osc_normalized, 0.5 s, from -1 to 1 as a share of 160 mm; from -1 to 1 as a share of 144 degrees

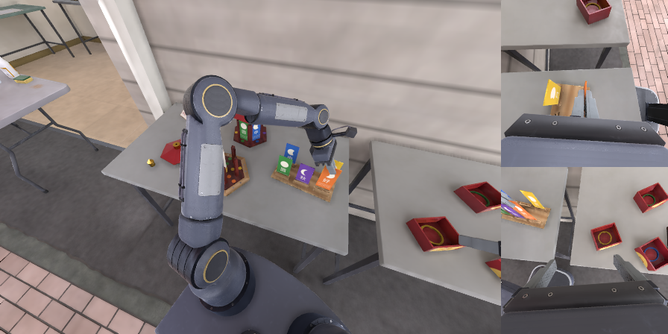R 409 -328 279, 46 21 -87, 41 -91 0, 110. L 529 15 162, 7 -54 -84, -99 -11 -1, 2. Camera 37 41 674, 52 35 -78, 55 -84 0

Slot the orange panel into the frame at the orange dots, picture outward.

[-0.002, 0.002, 0.001, 0.000, 0.000, 0.000, -1.00, -0.265, 0.505, 0.397, 0.011, 0.004, 0.134, 1.00]
